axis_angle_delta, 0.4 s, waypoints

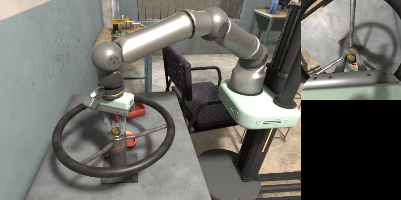R 633 366 181, 0 0 -100, 92 -39 0, 33. Base. Camera 566 852 589, -6 -84 -54, -100 8 0

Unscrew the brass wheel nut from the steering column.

position: 0.0 0.0 0.0; rotation: -0.03 0.01 -1.00 0.8; gripper: 0.0
base: 0.0 0.0 0.0
